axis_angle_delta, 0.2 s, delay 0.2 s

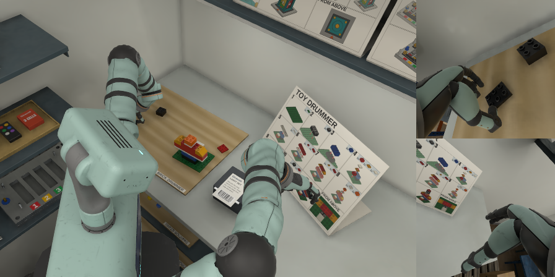R 461 85 326, 0 0 -100, 100 0 0, 81, tips 13 -10 103, 18 89 104, 3 90 105. L 9 699 26, 0 0 -100, 99 -16 0, 28, tips 13 -11 90, 13 -67 91, 5 -37 62. Base. Camera 194 -455 1140, 7 68 -73, 100 -9 1

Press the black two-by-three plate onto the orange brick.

right position: 0.0 0.1 0.0
left position: 0.1 0.0 -2.0; gripper: 2.0; thumb: 0.0 -0.5 0.0; index: 0.0 0.5 0.0; middle: 0.0 0.0 0.0
base: 0.0 0.0 0.0
